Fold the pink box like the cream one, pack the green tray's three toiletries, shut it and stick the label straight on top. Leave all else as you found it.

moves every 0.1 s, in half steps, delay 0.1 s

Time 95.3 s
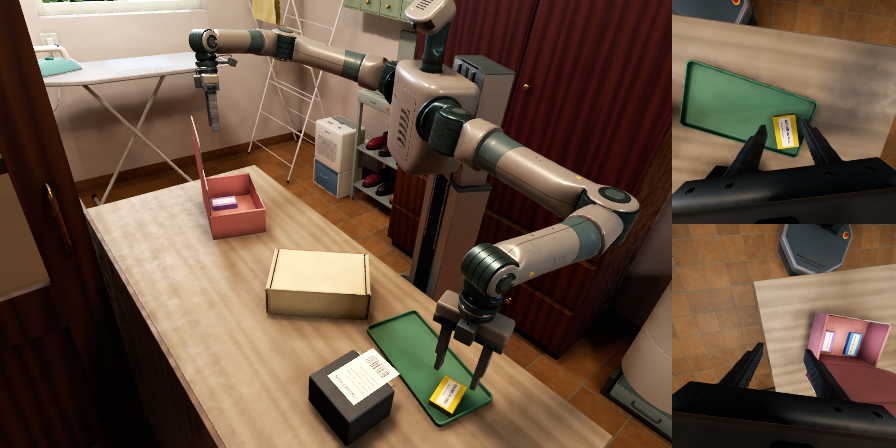C534 R403648603507599485535483408075e455594677 L566684390500600500581500441063e638615436

L502562504
L500554502
L500534502
Le496510498
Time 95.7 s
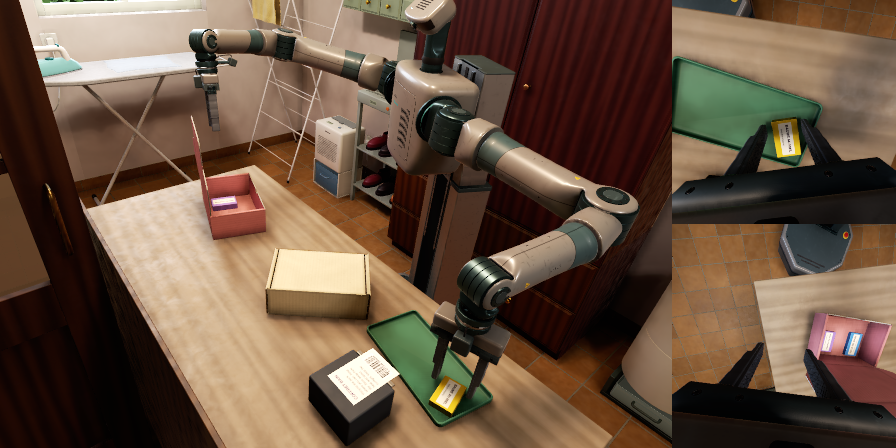C534 R403648603507599485535483408075e455594677 L566692390501600500581500441063e637615436

hold
L502498502500502502497
hold
L502498502
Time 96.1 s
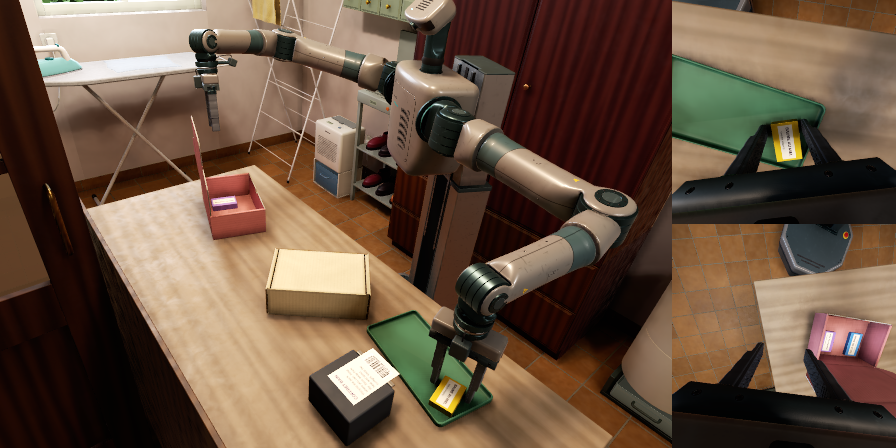C534 R403648603507599485535483408075e455594677 L566694390500600500581500441062e637616436

L502498502500500500497
hold
L500498502500500500497
hold
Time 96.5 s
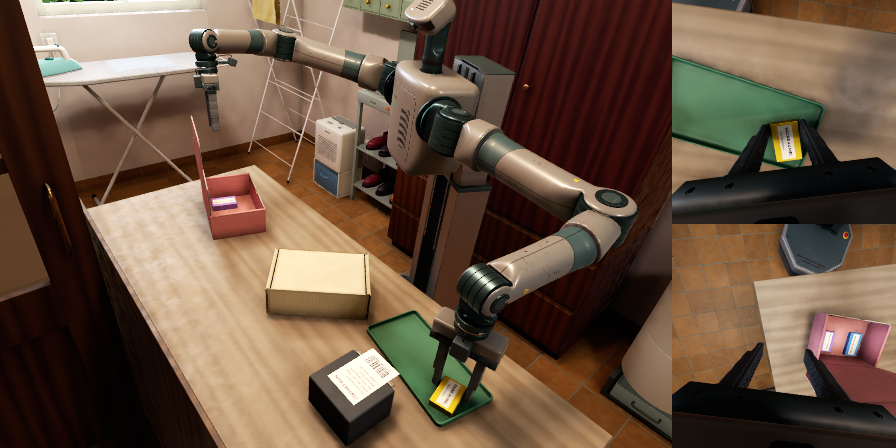C534 R403648603507599485535483408075e455594677 L566694390500600500580500441057e637616436

L500498502500500500497
hold
L502498502498500500497
hold
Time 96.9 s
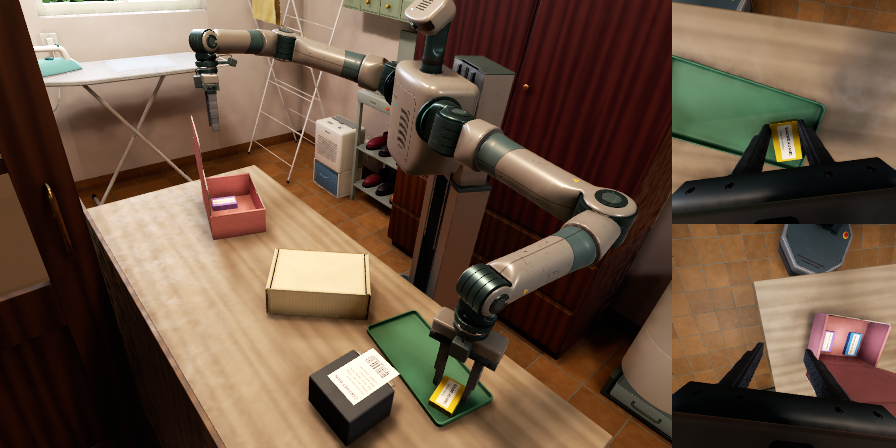C534 R403648603507599485535483408075e455594677 L566694390500600501580500441051e637616436

L502498502500500500497
hold
hold
hold
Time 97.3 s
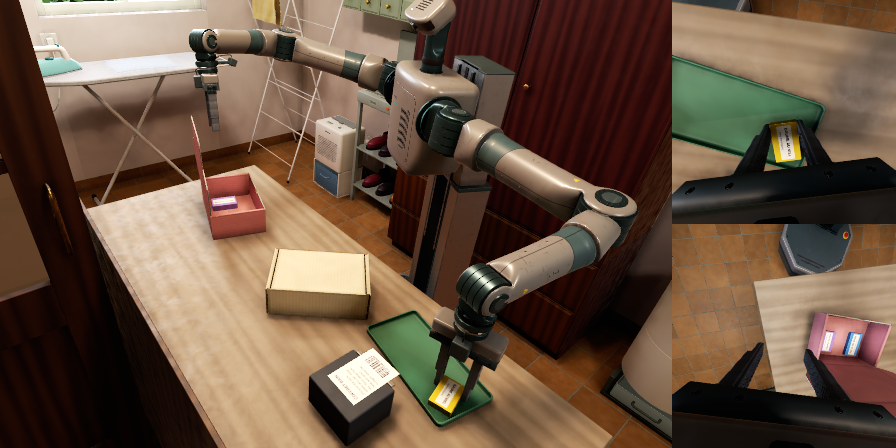C534 R403648603507599485535483408075e455594677 L566694390500600500580500441047e637616436

hold
L502468502
L502436504
L500386504
L496354508498502500500e498488498
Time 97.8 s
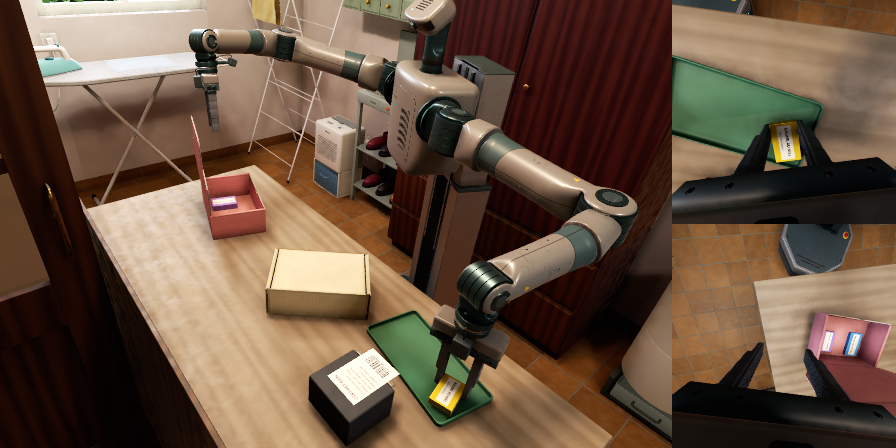C534 R403648603507599485535483408075e455594677 L566691390500600500580500441047e637616436

L477348533498506500500e486488490
L452368566500510500500e476492485
L423412602500514500500e459496477
L402452625500516500500
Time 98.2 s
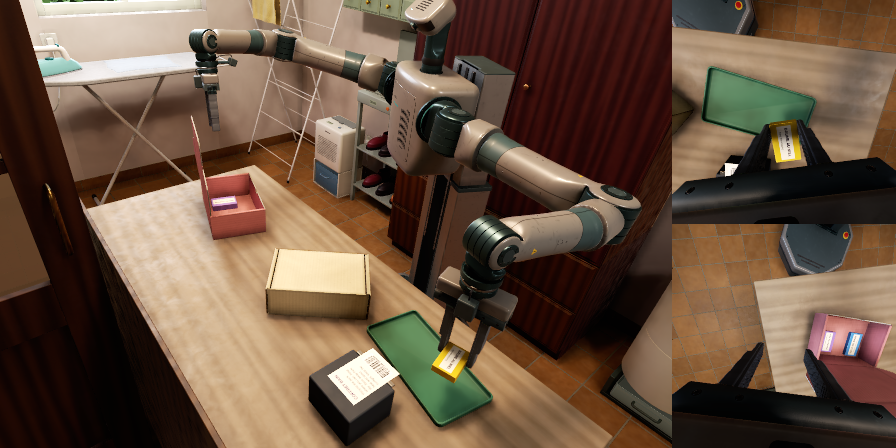C534 R403648603507599485535483408075e455594677 L563669393500600500579500439047e637614435

L390482641500518500500
L386494646502520500500
L385498650502520500500
L383498650502522500500e389490455
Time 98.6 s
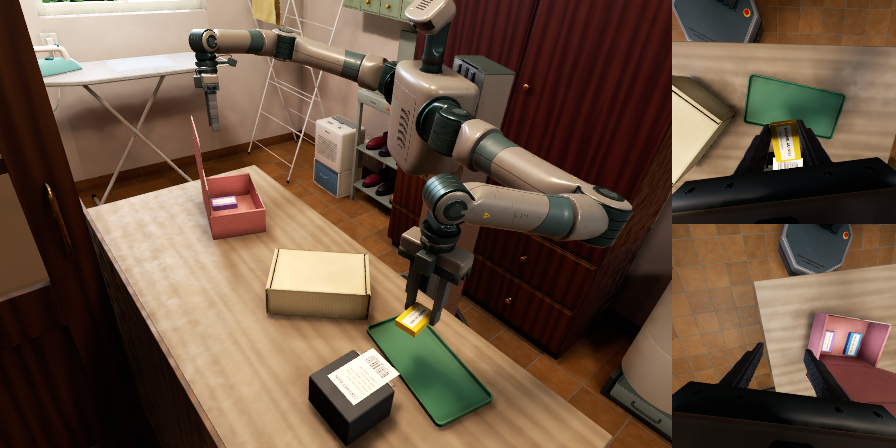C534 R403648603507599485535483408075e455594677 L547664413500600499573499432047e629612431

L383500652502522500500e373492454
L383500652502522500500
L385498652502522500500
L385498652502522500500
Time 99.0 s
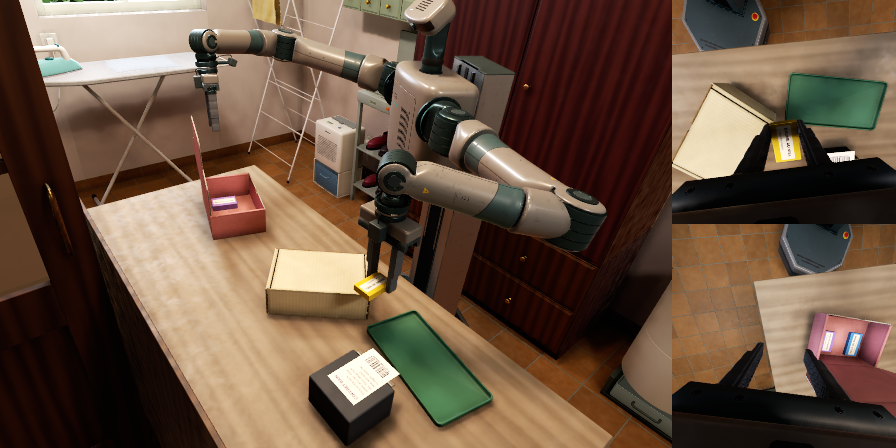C534 R403648603507599485535483408075e455594677 L528664436500600499565499424047e611611424

L385498652502522502500
L383498650502522502500e308484494
L385498650502522502500e304482506
L385498650502522502500e299478522
